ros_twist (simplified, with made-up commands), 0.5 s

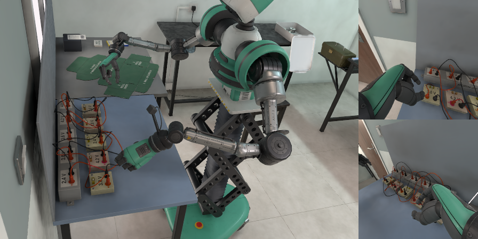R 508 -204 193, -23 60 -76, 94 35 0, 10, tips 15 29 125, 15 65 126, 6 44 74, -10 40 66, -22 39 59. L 542 312 193, 31 -54 -78, -86 -51 1, 10, tips 15 -29 124, 15 -65 126, 6 -43 74, -10 -40 66, -22 -39 60. Base. Camera 677 1140 972, -29 -76 -58, -95 28 12

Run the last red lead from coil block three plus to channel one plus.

right_twist: {linear: {x: -0.015, y: -0.035, z: -0.001}, angular: {x: 0.00, y: 0.00, z: 0.00}}
right_gripper: {position: 0.010}
right_thumb: {thumb_x: 0.000, thumb_y: 0.000, thumb_z: 0.000}
right_index: {index_x: 0.000, index_y: 0.000, index_z: 0.000}
right_middle: {middle_x: 0.000, middle_y: 0.000, middle_z: 0.000}
right_ring: {ring_x: 0.000, ring_y: 0.000, ring_z: 0.000}
right_little: {little_x: 0.000, little_y: 0.000, little_z: 0.000}
left_twist: {linear: {x: -0.026, y: 0.004, z: 0.001}, angular: {x: 0.00, y: 0.00, z: 0.00}}
left_gripper: {position: 0.010}
left_thumb: {thumb_x: 0.000, thumb_y: 0.000, thumb_z: 0.000}
left_index: {index_x: 0.000, index_y: 0.000, index_z: 0.000}
left_middle: {middle_x: 0.000, middle_y: 0.000, middle_z: 0.000}
left_ring: {ring_x: 0.000, ring_y: 0.000, ring_z: 0.000}
left_little: {little_x: 0.000, little_y: 0.000, little_z: 0.000}
cmd_vel: {linear: {x: 0.000, y: 0.000}, angular: {z: 0.000}}
